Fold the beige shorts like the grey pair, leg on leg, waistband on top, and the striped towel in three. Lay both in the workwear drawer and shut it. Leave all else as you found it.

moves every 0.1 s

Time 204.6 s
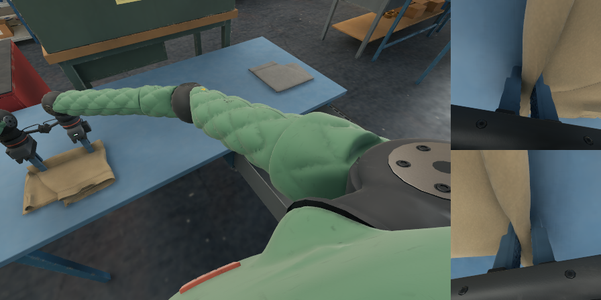C552 R361677385512597481446522581013e478600372 L324677362512598482553478418012e328580252 E467552

hold
hold
L502502498
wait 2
R503496498500501500504 L502496497499500500504
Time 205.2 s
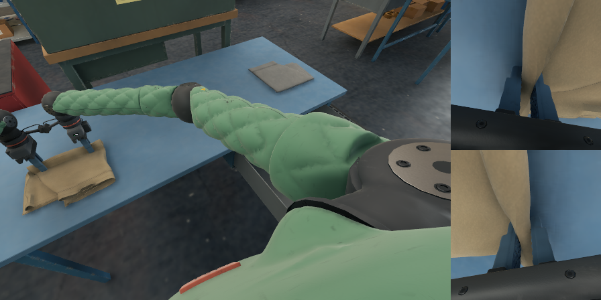C552 R361676385512597481447522582013e478600372 L324676362512598482553478418012e328580252 E467552

R503490498500501500490 L503490496499500500490
R503483497501500500500 L504482496
R504475497 L504475495501500501500
R506470494501501501500 L505469493
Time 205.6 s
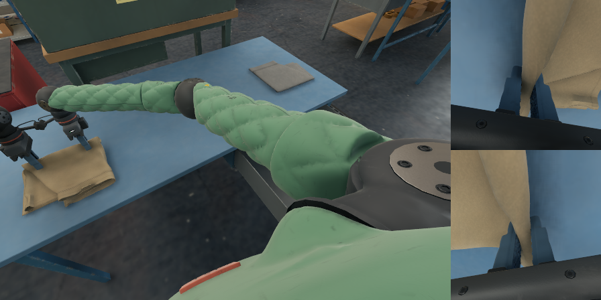C552 R362669383512598482447521582013e481599374 L326669360511598482553479418012e326577248 E467552

R507467492501501501500 L507466490501500501500e496488495
R509466490502500501500 L509466488501500501500e495486493
R510466488502500501500 L509468487502500501500
R511469486502500501500e505491506 L510469486501500501500
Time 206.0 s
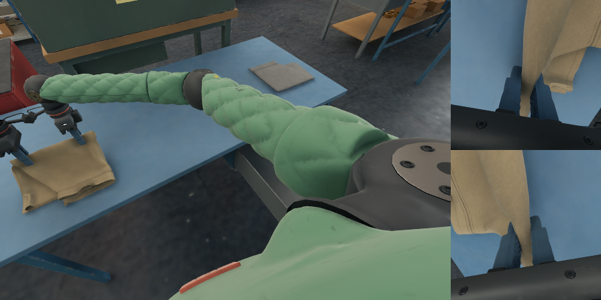C552 R365655379510598485447518583013e487595380 L329656355509598485553482417012e322570241 E467552

R512470485501500501500e505490506 L511468485501500501500
R513469484501500501500e506491506 L512468484502500501500
R514469484502500501500e506492506 L513470484502500501500
R514469484502500501500 L513469484501500501500
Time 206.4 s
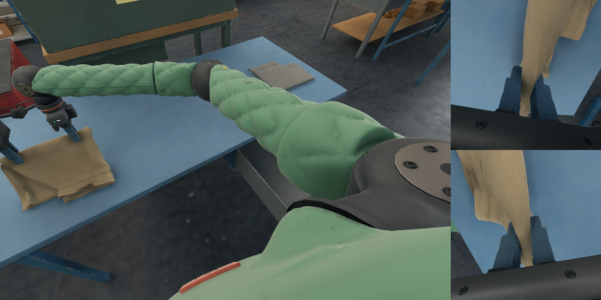C552 R370643372508599488447514583013e493590384 L334643349508599488554486417012e319564232 E467552

R514470485502500501500 L514469485501500501500
R515469485502500501500 L515469485502500501500
R516467485502500501500 L516467485502500501500
R518467485502500501500 L518467485502500501500
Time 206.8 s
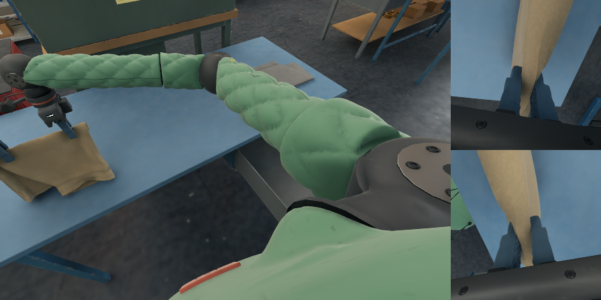C552 R376631366506599491447510584013e498587388 L340631343506599491554489416012e317559224 E467552

R520468486502500501500 L519468485502500502500
R521470486502500501500 L520470486e499490495
R521473487501500501500 L521472487501500501500e499490496
R522477488501500501500 L522477488502500501500e499494495
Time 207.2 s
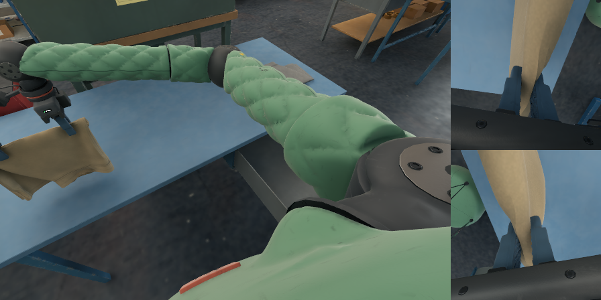C552 R384620361504600494446507584013e503583392 L347620337504600493554492416012e316554219 E467552

R523484489502500501500 L522483488502500501500e499498496
R524484491502500501500e514492507 L524485490502500501500
R527489492501500501500e517484509 L527489492501500501500
R531488494501500501500e522476511 L531488494501500501500
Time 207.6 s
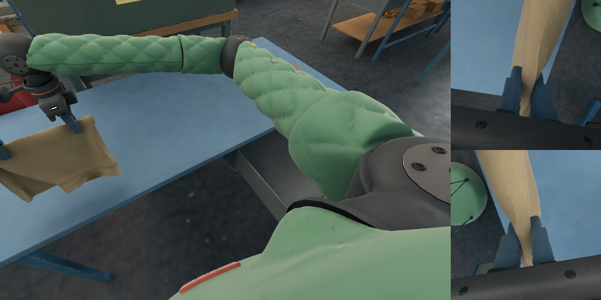C552 R394614357502600497446504584013e511579396 L358615334502600496554495416012e316551216 E467552

R534492495e525486510 L533491495
R536491497501500500500 L536491497501500501500
R538492499501500500500 L538492499501500501500
R540493501501500501500 L540493500501500501500
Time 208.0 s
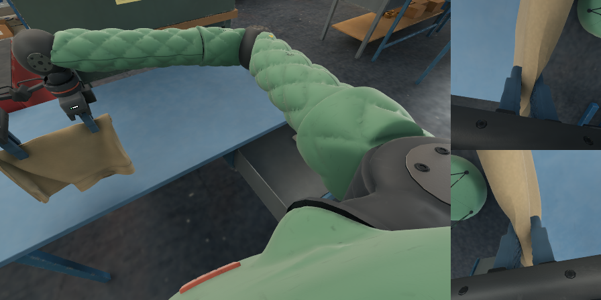C552 R409612356502600498446502584013e524574400 L372612333501600497554497416012e316551220 E467552

R540494501501500501500 L539494501
R539495502 L539495502501500501500
R538496503501500500500 L538496502
R538497503 L538497503
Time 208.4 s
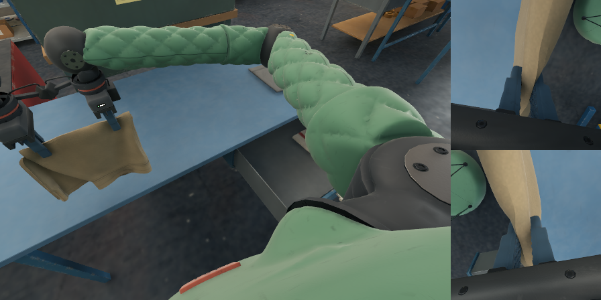C552 R424610357500600499446501584013e538574402 L387610333500600499554499416012e317551228 E467552

R537498503501500500500 L536498503501500500500
R536498504 L536499504e507502529
R535498504 L536499504e508501530
R535499505 L535498505e510501532
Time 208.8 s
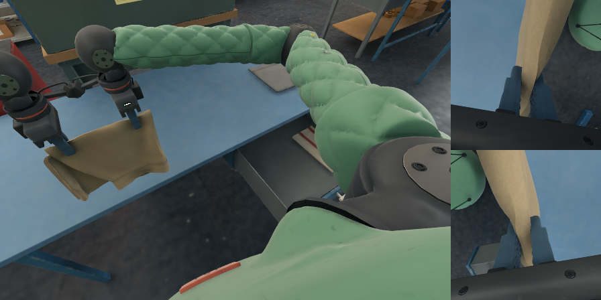C552 R438610359500600500446500584013e553574403 L402610335500600499554499416012e319551239 E467552

R536499505 L536499505
R536499505 L536500506
R535499506e535497496 L535500506
R536500507e538496495 L535500506
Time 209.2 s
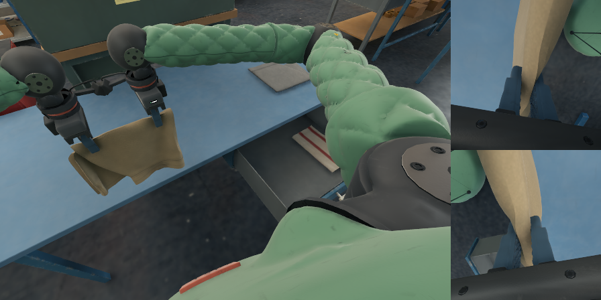C552 R453611362500600500446500584013e569573401 L416611338500600499554499416012e323551251 E467552

R535500506 L535500507
R534501507 L535501507
R534501508 L534502508
R531502507 L530502508e516502530
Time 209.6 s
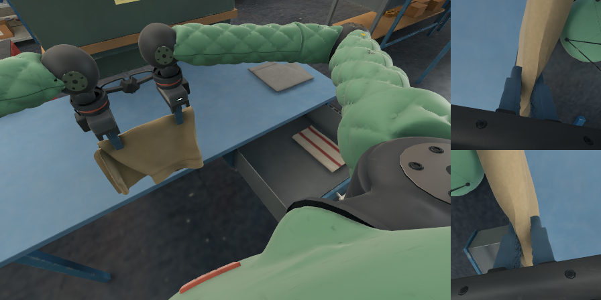C552 R467612365500600500446500584013e585572398 L430612341500600499554499416012e329552265 E467552

R525501506 L525501506
R519500505 L519501505
R514500503 L514501503
R507499501 L507500501
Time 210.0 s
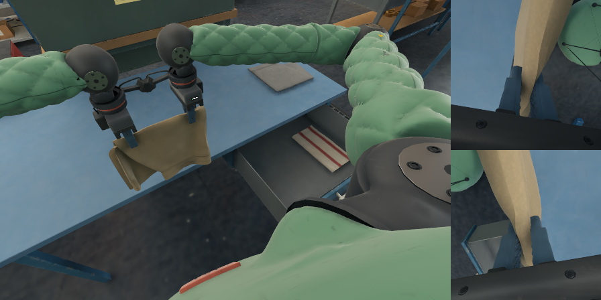C552 R474613367500600500446500584013e595571395 L437613344500600499554499416012e333552273 E467552

L502499500
hold
R499498499
hold
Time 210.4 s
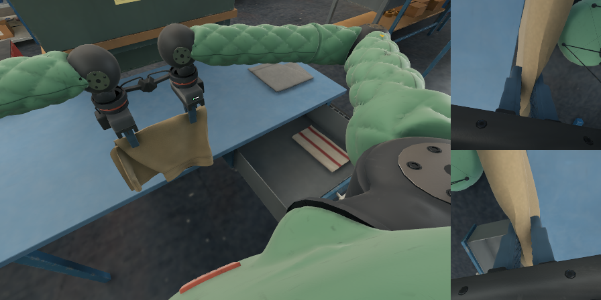C552 R474613368500600500446500584013e596571395 L438613344500600499554499416012e334553274 E467552

hold
hold
hold
hold
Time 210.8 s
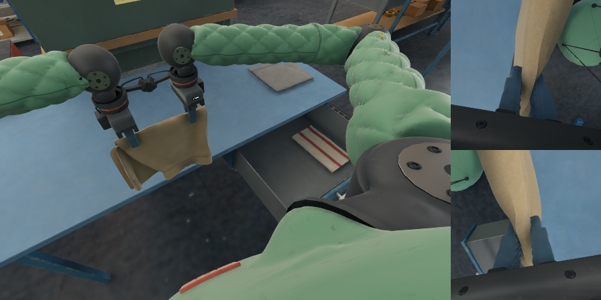C552 R474613368500600500446500584013e596571395 L438613344500600499554499416012e334552274 E467552

hold
hold
hold
hold
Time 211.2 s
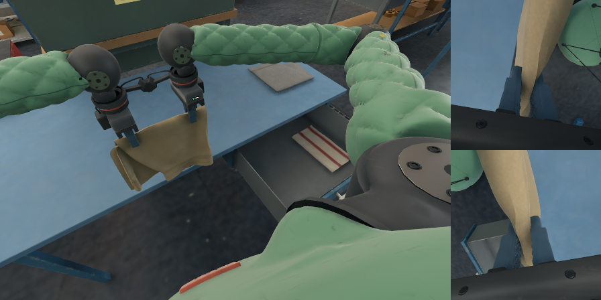C552 R474613368500600500446500584013e596571395 L438613344500600499554499416012e334552274 E467552

hold
hold
hold
hold
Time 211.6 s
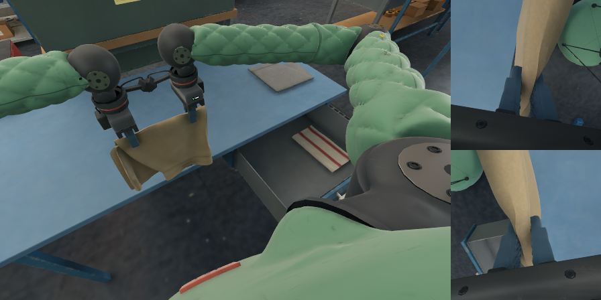C552 R474613368500600500446500584013e596571395 L438613344500600499554499416012e334552274 E467552

hold
hold
hold
B497496500
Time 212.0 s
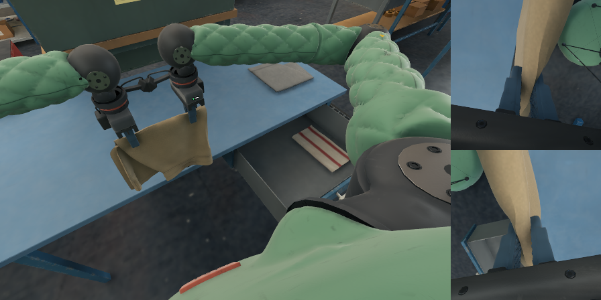C552 R474613368500600500446500584013e596571395 L438613344500600499554499416012e334552274 E467552

B489487500
B480476500
B472466500
B466458500
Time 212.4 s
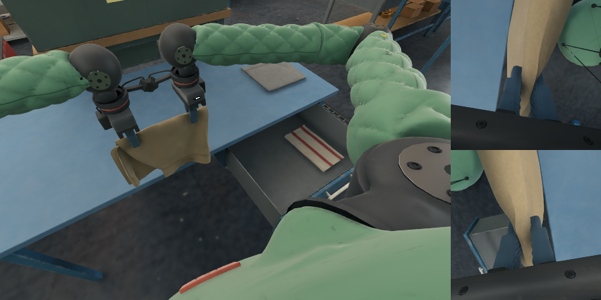C552 R476613367501600500446500584013e596571394 L439613343501600499554499416012e333552274 E467552

B463454499
B462454499
B466458499
B471464499
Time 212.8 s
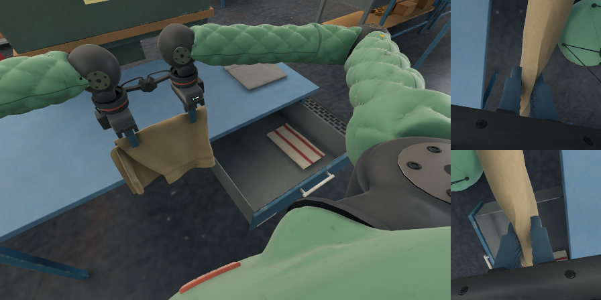C552 R474613368500600500446500584013e592571395 L437612344500600499554499416012e329553274 E467552

B478474500
B487485500
B496493499
B499492499
